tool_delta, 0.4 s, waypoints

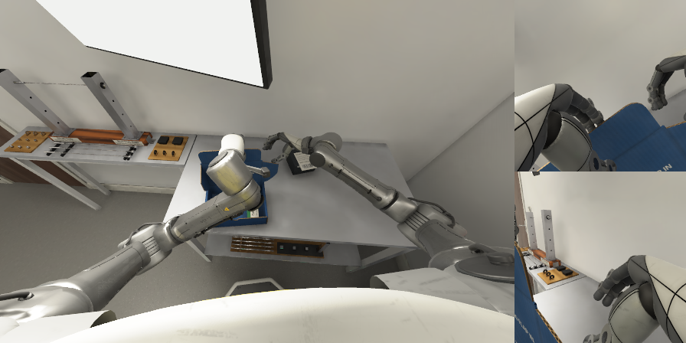R 53 553 507, -64 76 -7, -43 -28 86, 48, tips 13 18 134, 25 83 136, 7 83 135, -11 83 132. L -64 464 414, -6 93 37, 6 38 -92, 41, tips 14 -22 134, 25 -79 135, 7 -79 136, -11 -80 132. Base. Head -6 53. Camera 1534, 0 80 60, 100 0 0

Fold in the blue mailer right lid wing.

R500500500t500500500m500500500 L520500500500501500499t500500500i500500500 B500500500
